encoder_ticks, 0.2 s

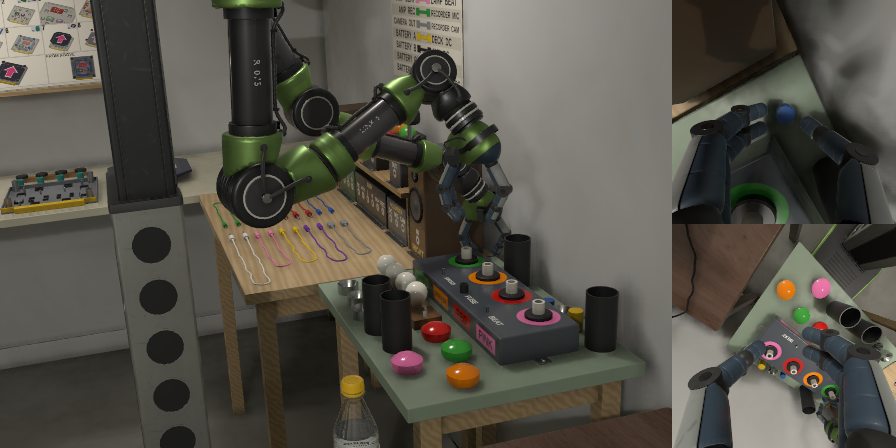R joints -8 -11 132 -31 -93 -136, 408 -233 298, 0 0 -100, -70 71 0, 40, tips 0 -29 146, 12 28 147, -12 28 147. L joints 1 20 49 24 -31 124, 644 238 47, 13 20 -97, 84 -54 0, 36, tips 0 27 145, 12 -26 147, -12 -26 147. Torso joints 816. Base. Camera -149 -1471 713, 24 92 -30, 96 -27 -6
1957,1918,3545,1695,994,501,40,0,-29,146,12,28,147,-12,28,147,2064,2281,2607,2323,1693,3462,36,0,27,145,12,-26,147,-12,-26,147,816,0,0,2048

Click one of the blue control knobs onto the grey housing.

1958,1918,3544,1695,994,500,40,0,-29,146,12,28,147,-12,28,147,2064,2299,2564,2341,1715,3440,36,0,27,145,12,-26,147,-12,-26,147,816,0,0,2048
